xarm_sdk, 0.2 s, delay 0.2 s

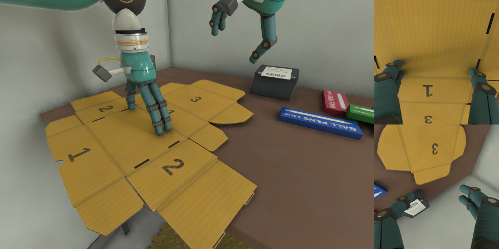R 600 3 951, 63 19 -76, 37 79 50, 90, tips 0 -54 145, 12 53 147, -12 53 146. L 496 196 796, 0 -1 -100, 56 83 0, 126, tips 0 75 145, 12 -74 146, -12 -74 146. Base. Head 13 34. Camera 189 19 995, 81 19 -56, 23 -97 0
right.set_servo_cartesian([599.8, 2.8, 951.2, 146.7, 25.0, 139.3])
right.set_gripper_position(607)
right.move_thumb(0.0, -54.2, 145.3)
right.move_index(11.5, 52.9, 146.8)
right.move_middle(-11.5, 53.1, 146.3)
left.set_servo_cartesian([495.6, 195.9, 796.0, -179.8, 0.3, 146.3])
left.set_gripper_position(850)
left.move_thumb(0.0, 75.3, 145.4)
left.move_index(11.5, -74.2, 146.5)
left.move_middle(-11.5, -74.0, 146.3)
base.move(0.0, 0.0, 0.0)
head.move(13.0, 33.9)

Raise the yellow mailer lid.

right.set_servo_cartesian([622.6, -23.6, 935.6, 138.6, 6.8, 140.7])
right.set_gripper_position(606)
right.move_thumb(0.0, -54.3, 145.2)
right.move_index(11.5, 52.4, 146.3)
right.move_middle(-11.5, 53.1, 146.4)
left.set_servo_cartesian([493.2, 197.2, 780.1, -179.9, -0.3, 145.4])
left.set_gripper_position(793)
left.move_thumb(0.0, 67.6, 148.4)
left.move_index(11.5, -66.2, 149.5)
left.move_middle(-11.5, -68.0, 149.4)
base.move(0.0, 0.1, 0.0)
